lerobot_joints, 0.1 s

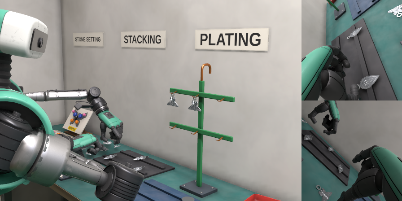R joints 73 0 -95 117 -12 -97 75, 386 196 96, 57 14 -81, 72 39 57, 59, tips 15 -4 125, 15 97 126, 7 44 74, -10 40 66, -22 39 60. L joints 77 78 -67 83 119 -70 -70, 522 410 73, 6 2 -100, -40 92 -1, 23, tips 17 -21 106, 17 -73 107, 6 -44 74, -10 -40 66, -21 -39 60. Torso joints 175. Base. Camera 28 -947 497, 44 88 -17, 90 -45 0
{"right_j1.pos": 72.5, "right_j2.pos": -0.2, "right_j3.pos": -94.6, "right_j4.pos": 116.6, "right_j5.pos": -12.0, "right_j6.pos": -96.9, "right_j7.pos": 75.2, "right_grip.pos": 62, "right_thumb_x.pos": 14.8, "right_thumb_y.pos": -3.8, "right_thumb_z.pos": 124.7, "right_index_x.pos": 15.2, "right_index_y.pos": 97.2, "right_index_z.pos": 125.7, "right_middle_x.pos": 6.6, "right_middle_y.pos": 43.9, "right_middle_z.pos": 73.9, "right_ring_x.pos": -10.2, "right_ring_y.pos": 40.0, "right_ring_z.pos": 65.7, "right_little_x.pos": -21.5, "right_little_y.pos": 38.9, "right_little_z.pos": 59.6, "left_j1.pos": 77.5, "left_j2.pos": 78.4, "left_j3.pos": -66.7, "left_j4.pos": 83.3, "left_j5.pos": 118.7, "left_j6.pos": -69.6, "left_j7.pos": -70.2, "left_grip.pos": 24, "left_thumb_x.pos": 16.8, "left_thumb_y.pos": -20.8, "left_thumb_z.pos": 106.2, "left_index_x.pos": 16.6, "left_index_y.pos": -73.5, "left_index_z.pos": 107.4, "left_middle_x.pos": 6.2, "left_middle_y.pos": -43.9, "left_middle_z.pos": 73.9, "left_ring_x.pos": -9.8, "left_ring_y.pos": -40.3, "left_ring_z.pos": 65.8, "left_little_x.pos": -20.7, "left_little_y.pos": -38.9, "left_little_z.pos": 59.5, "t1.pos": 174.5, "forward.pos": 0.0, "left.pos": 0.0, "turn_left.pos": 0.0}

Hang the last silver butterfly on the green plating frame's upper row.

{"right_j1.pos": 74.3, "right_j2.pos": 2.4, "right_j3.pos": -92.2, "right_j4.pos": 117.2, "right_j5.pos": -3.7, "right_j6.pos": -90.0, "right_j7.pos": 68.7, "right_grip.pos": 58, "right_thumb_x.pos": 14.8, "right_thumb_y.pos": -0.8, "right_thumb_z.pos": 124.7, "right_index_x.pos": 15.2, "right_index_y.pos": 91.2, "right_index_z.pos": 125.7, "right_middle_x.pos": 6.5, "right_middle_y.pos": 43.1, "right_middle_z.pos": 73.7, "right_ring_x.pos": -10.2, "right_ring_y.pos": 40.0, "right_ring_z.pos": 66.9, "right_little_x.pos": -20.7, "right_little_y.pos": 38.6, "right_little_z.pos": 59.8, "left_j1.pos": 77.5, "left_j2.pos": 78.4, "left_j3.pos": -66.7, "left_j4.pos": 83.4, "left_j5.pos": 118.7, "left_j6.pos": -69.6, "left_j7.pos": -70.1, "left_grip.pos": 24, "left_thumb_x.pos": 16.9, "left_thumb_y.pos": -20.6, "left_thumb_z.pos": 106.2, "left_index_x.pos": 16.6, "left_index_y.pos": -73.6, "left_index_z.pos": 107.3, "left_middle_x.pos": 6.2, "left_middle_y.pos": -44.0, "left_middle_z.pos": 73.9, "left_ring_x.pos": -9.8, "left_ring_y.pos": -40.3, "left_ring_z.pos": 65.8, "left_little_x.pos": -20.4, "left_little_y.pos": -38.9, "left_little_z.pos": 59.7, "t1.pos": 174.5, "forward.pos": 0.0, "left.pos": 0.0, "turn_left.pos": 0.0}
